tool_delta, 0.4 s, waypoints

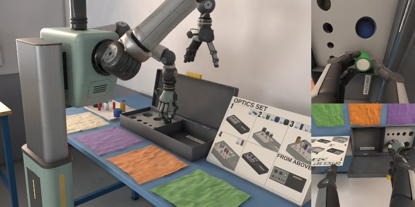R 206 238 1379, 0 100 0, -69 0 72, 126, tips 0 -75 145, 23 74 147, 0 74 147, -23 74 147. L 77 564 1561, 0 100 0, 76 0 65, 35, tips 0 27 145, 23 -15 146, 0 -26 146, -23 -10 146. Base. Camera 647, 1 30 95, 100 -2 0

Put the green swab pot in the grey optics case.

R500500500500500500500 L500500501500500500504t500502500i500498500m500499500r500498500 B500500500
